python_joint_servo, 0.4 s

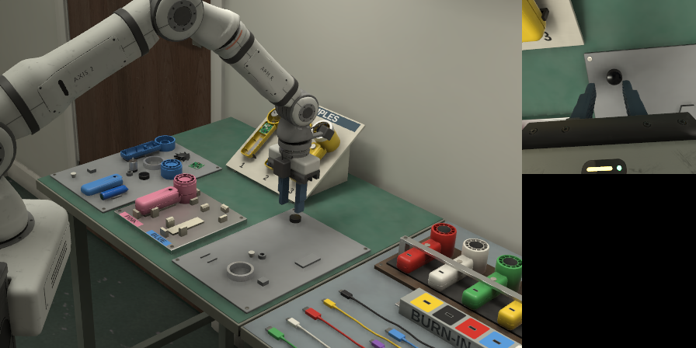R joints 58 59 77 1 44 -10, 407 -543 43, 0 1 -100, -74 -67 -1, 38. Torso joints 550. Base. Camera -1230 -451 942, 89 -1 -45, 0 -100 2
arm.servo_j([1.005, 1.030, 1.348, 0.011, 0.768, -0.175])
arm.gripper.move(0.038)
torso.move(0.550)
base.move(0.000, 0.000, 0.000)

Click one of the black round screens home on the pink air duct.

arm.servo_j([1.014, 1.057, 1.317, 0.000, 0.765, -0.172])
